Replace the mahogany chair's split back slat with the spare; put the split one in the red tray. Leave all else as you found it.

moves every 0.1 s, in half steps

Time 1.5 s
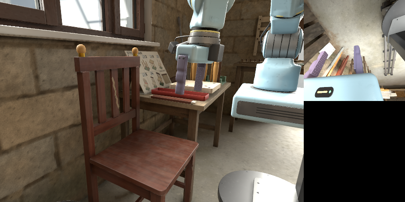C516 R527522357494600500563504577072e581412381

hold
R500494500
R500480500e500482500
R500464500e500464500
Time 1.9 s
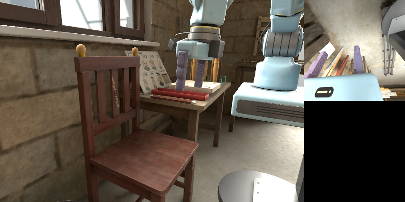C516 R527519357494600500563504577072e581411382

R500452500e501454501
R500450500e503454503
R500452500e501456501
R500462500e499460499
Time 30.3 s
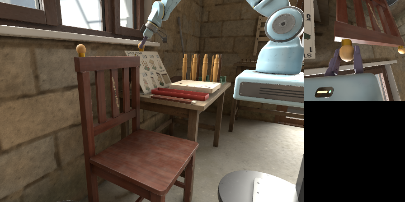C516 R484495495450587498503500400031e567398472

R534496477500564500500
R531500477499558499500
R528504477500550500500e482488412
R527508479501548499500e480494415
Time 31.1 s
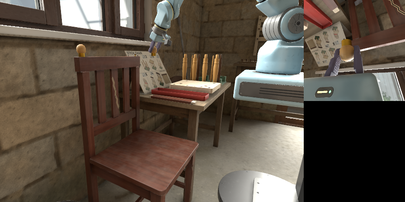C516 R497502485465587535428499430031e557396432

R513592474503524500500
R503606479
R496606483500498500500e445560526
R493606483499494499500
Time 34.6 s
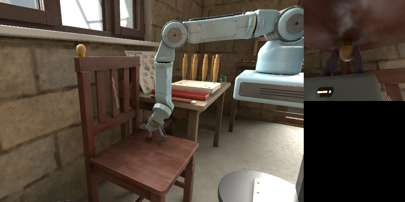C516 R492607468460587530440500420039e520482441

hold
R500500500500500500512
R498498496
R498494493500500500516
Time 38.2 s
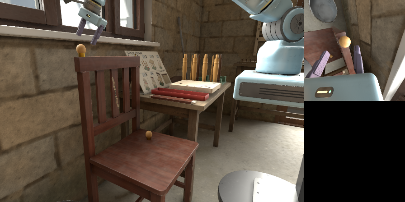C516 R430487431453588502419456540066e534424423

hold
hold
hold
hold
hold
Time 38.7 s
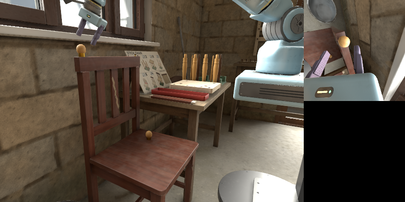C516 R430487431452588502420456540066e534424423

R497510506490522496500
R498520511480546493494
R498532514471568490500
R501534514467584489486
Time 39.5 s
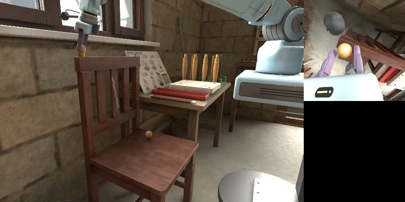C516 R431499434472596508498491600047e526440420

R507522493483556492500
R504516496490538496479
R501506496496520499500
R498502496500502500500
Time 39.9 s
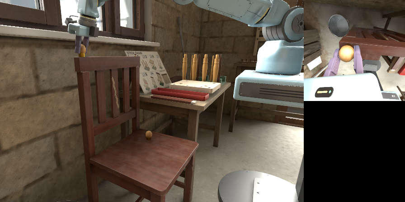C516 R432502433477597508522498597032e524446420

R494500497506478500500
R491498498511454499500
R489496498521426500500
R484496497528404501490
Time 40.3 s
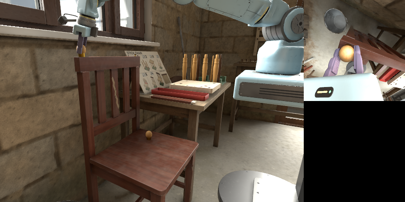C516 R430502433474596506482489598033e524446421

R484496494531396501500
R485494490531394501500
R488494487533396502500
R489496485531396504500
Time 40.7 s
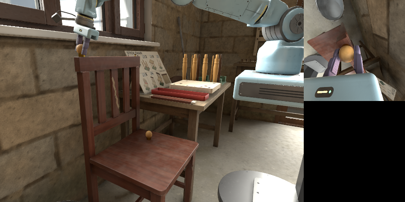C516 R427501431471596502420474554033e524447425

R493496483530396505500
R496496483527400506500
R499496483527400506500
R502498483527400503500
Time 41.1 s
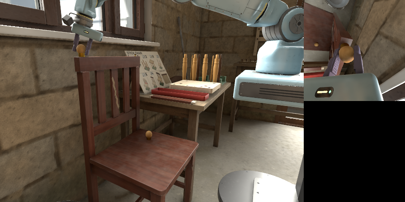C516 R427501428469595497407469481033e524445427

R506498484527400503500
R508500485526402501500
R511502488525402499500
R512502492528402498500
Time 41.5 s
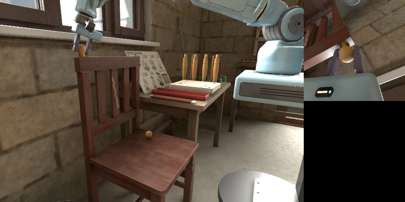C516 R428501425471595491446476419033e524444429

R514502494528402498500
R514502496530402500500
R514502499530404500500
R514502502528404501500
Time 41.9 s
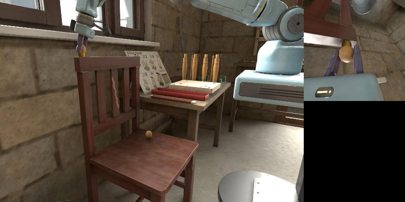C516 R431502424477597491515494401032e524444431

R513504504527402500500
R513504506527404500500
R510504509527402500500
R508502512528402501500
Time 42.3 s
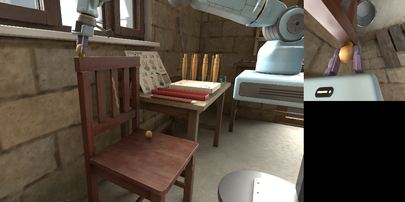C516 R434503426484598492577508436032e524445433

R506502514529402504500
R504500514530400505500
R501500517530398505500
R497498516529398504500
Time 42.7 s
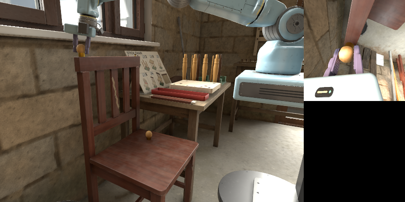C516 R435503429486599500599514509032e524445434

R494498516526398504500
R492496515526398504500
R491496513527400503500
R491496510523414502500
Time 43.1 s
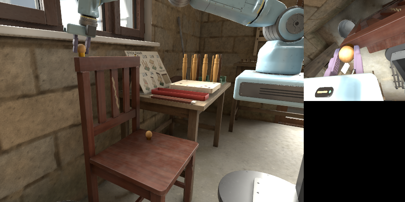C516 R433503432481598506565508575032e524444435

R492496506517438499511
R496498504510466498500
R502500504503490500500
R506502503494518500500
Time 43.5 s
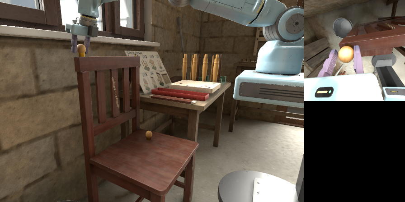C516 R433502433479598507549504587043e524444436

R508502500489544501500
R509502492483570498500
R511502488479588500500
R509502484475598501500
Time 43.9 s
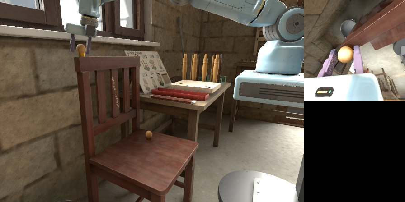C516 R435503431483598504587513548043e525443435

R508500483473600500500
R505502480473602500500
R499502480474602499500
R498498482474602499500
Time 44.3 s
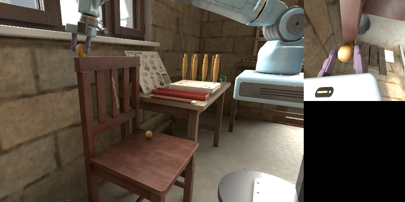C516 R435503427484599497595515472043e525442433

R493500483473602500500
R491496484475602501500
R486496485476600500500
R484496488476598500500
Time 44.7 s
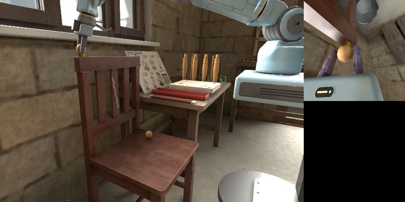C516 R433502424480598493549504413043e525443431

R484496494475598501500
R483496498475598501500
R483494501476596500500
R482496502474596499500
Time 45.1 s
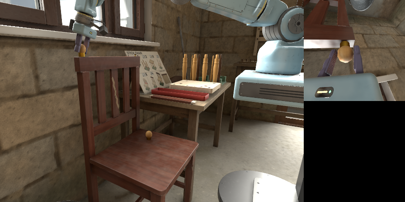C516 R429501424474596492479486403043e524444429

R485496505475596501500
R485498508475598501500
R487496512474596499500
R488498516474596499500
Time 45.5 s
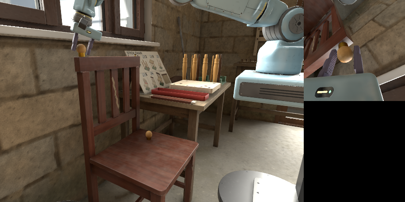C516 R426501426470595495421472446043e523447428

R492498517476596500500
R497498516476596500500
R498502517475596501500
R502502518475598501500
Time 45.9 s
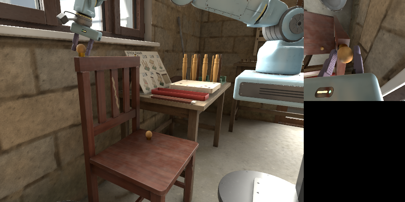C516 R426501430468595501407468517043e523447426

R507500517475600501500
R508502515473600500500
R511502515473602500500
R515504513474602499500
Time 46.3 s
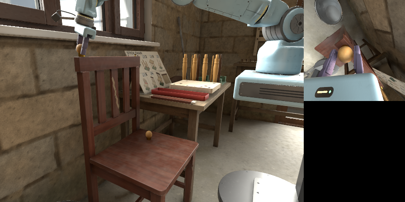C516 R428501433471596506446478581043e524447424

R517504508474602499500
R517506505473602500500
R514504502477588501500
R513502498483566501500
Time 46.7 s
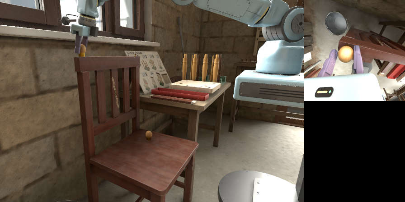C516 R431502434476597508511495599043e524446421

R507502495492538500500
hold
R499502501500502500500
R500500500
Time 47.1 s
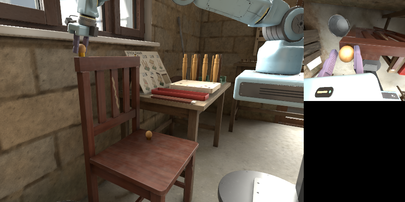C516 R432502433477597508522497597043e524446420

R500500500500500500484
hold
R500500497500498500500
R497500497506482500500
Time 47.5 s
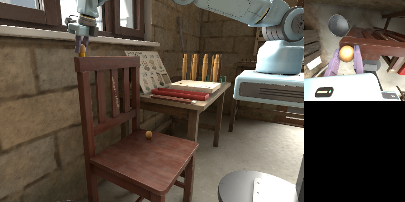C516 R431502433477597508520497598032e524446420

R493498499511458499500
R489498498517430499492
R486496495524410500500
R484494494531400501500
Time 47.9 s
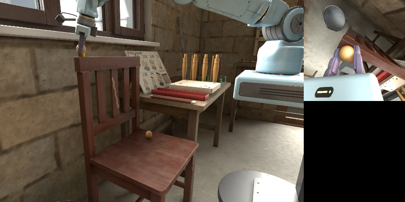C516 R429501433473596505466486593033e524446423

R487496491533396502500
R488496489531398501500
R491496486531396504500
R492496485531396504500
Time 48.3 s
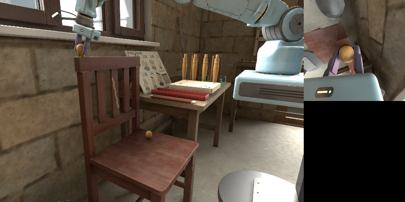C516 R427501431469595501413472540033e524446425

R496496483529398504500
R499496483527402503500
R501498484527404503500
R503498484527402503500
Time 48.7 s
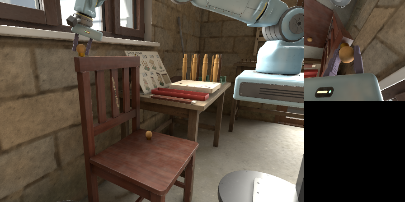C516 R427501427469595496411470466033e524446427

R506500487526402501500
R511500488526402501500
R511500491527402500500
R514502494527404497500
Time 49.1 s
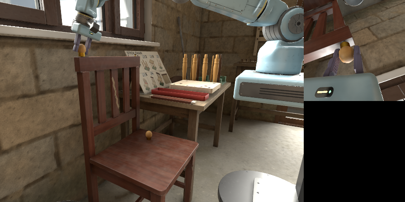C516 R429501425472596491458479412033e524443430

R514502496528402498500
R514502499530402500500
R514502502528402501500
R513504504527402500500
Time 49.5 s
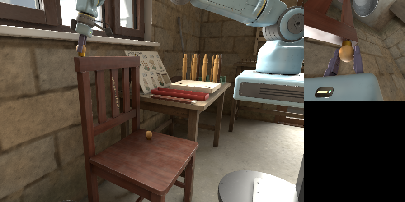C516 R432502424478597491529498404032e524444432

R513504506527404500500
R510504509527402500500
R509502511527402503500
R506502514529402504500
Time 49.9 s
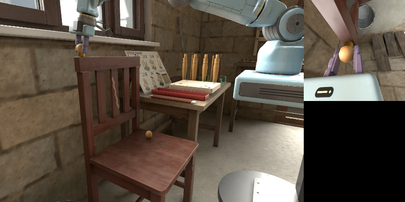C516 R434502426484599494585511449032e524445433

R504502514529402504500
R501502517529398504500
R498500517527398503500
R495500517527398503500
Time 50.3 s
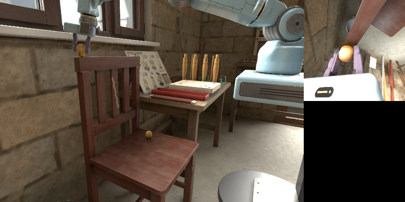C516 R435502430484599502596515524032e524444434

R492500515526398501500
R490500515527398500500
R489498512524410500500
R491498508518430500511
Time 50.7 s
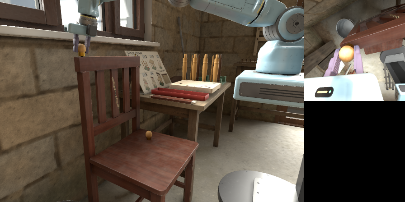C516 R433502432480598506557507582032e524444436

R495498506511458499500
hold
R503502503497514500500
R507502501492540500500
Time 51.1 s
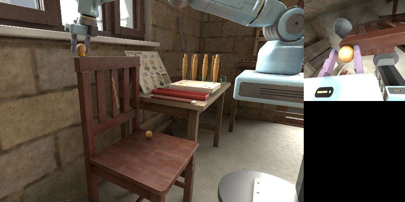C516 R433502433480598506554506584043e524444436

R511502497484564499500
R512502487479584500500
R509502484475596501500
R508502483475600501500
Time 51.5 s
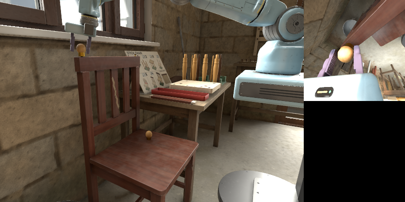C516 R435502430483599502593515533043e525442435

R505502483476600500500
R502500480474602499500
R496500480473602500500
R492498482473602500500
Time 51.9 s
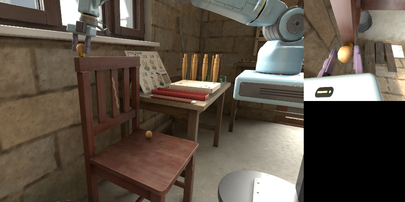C516 R435502426483599496589513457043e525442433

R491498484475602501500
R488496487475600501500
R485494490476598500500
R483498492474596499500
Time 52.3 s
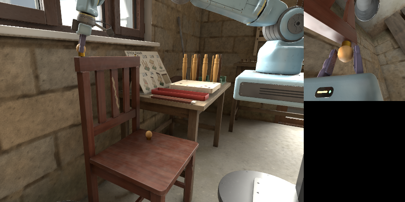C516 R432502424479597492536500407043e524443431

R483498495473598500500
R483494501475596501500
R483494501476598500500
R483496504476598500500
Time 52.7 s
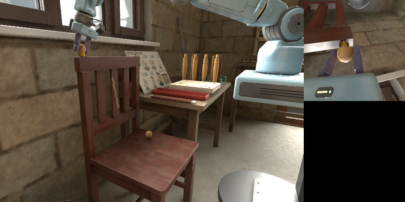C516 R429501424473596492464482408043e524445429

R485498508476596500500
R487496512476596500500
R490498515473596500500
R491498516473596500500
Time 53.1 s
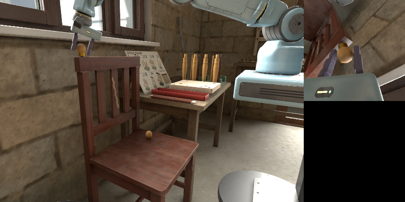C516 R426500426469595495414470459043e523446428

R495498517476598500500
R498500517476598500500
R502500518476596500500
R504502520475598501500
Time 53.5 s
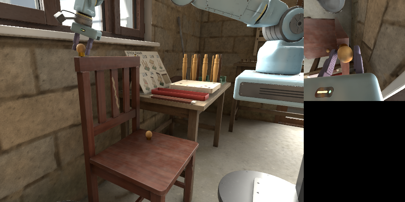C516 R426500430468595502410469532043e523447426

R508502515475598501500
R512502513475598501500
R512504513473598500500
R513504509473602500500
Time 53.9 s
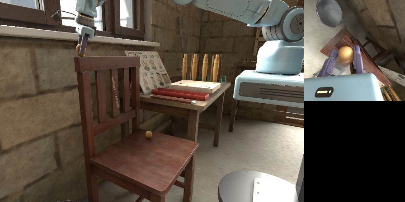C516 R428501433472596506457481588043e524446424

R517504508473604500500
R517504502476592500500
R513504498482572500500
R508504494489546501500
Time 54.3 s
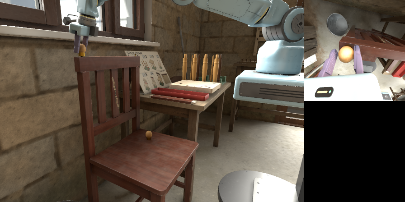C516 R431502433477597508517496598043e524446421

R503500497496520499500
hold
R500500500
hold
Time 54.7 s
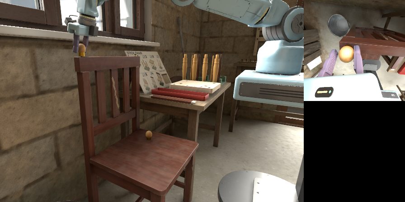C516 R432502433478597508522497597043e524447421

hold
R499500499500500500484
R498500496501496501500
R496500496506476503500
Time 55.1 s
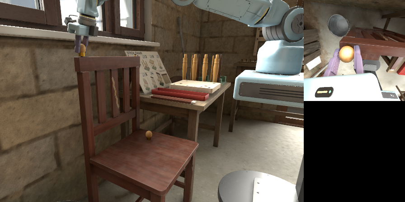C516 R431502433477597508519497598033e524447421

R493498496511454499500
R489498498520426499500
R486496495526406501500
R485494492528396501490
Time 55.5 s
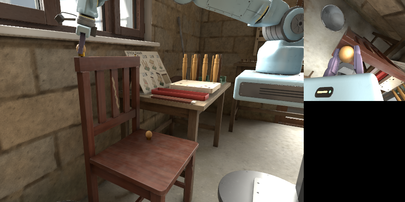C516 R429501433472596505463484592033e524446422

R487494491530398500500
R488494487531396501500
R489494485531396504500
R493494483531396504500
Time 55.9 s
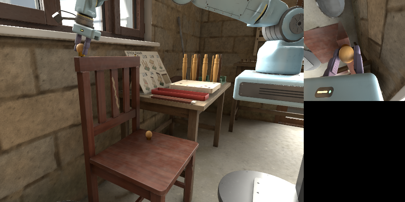C516 R427501430470595501412472537033e524446426

R496496483529400504500
R499496483529400504500
R502496483526402504500
R505498486526402504500
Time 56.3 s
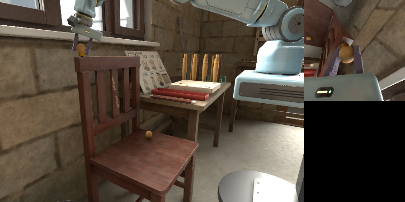C516 R427501427470595496412470463033e524446428

R506498487526402504500
R511500488526400501500
R511500491527400500500
R514502494528402498500
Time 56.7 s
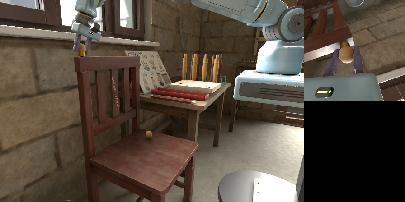C516 R429501425472596491462480410033e524444430

R514502496530402500500
R514502499530402500500
R514502502527402500500
R513504504527402500500
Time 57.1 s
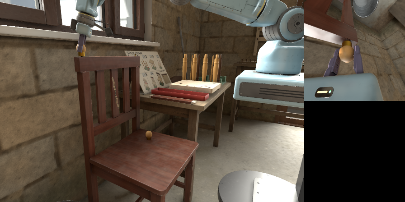C516 R432501424479597491532498405032e524444432

R513504506527402500500
R510502509528404501500
R508502512528402501500
R506500514529402504500
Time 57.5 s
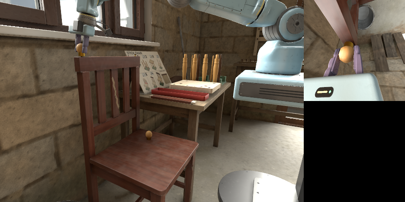C516 R435502426485599494587510452032e524445433

R502500515529402504500
R499500516529402504500
R497500516527400506500
R494498516527398506500
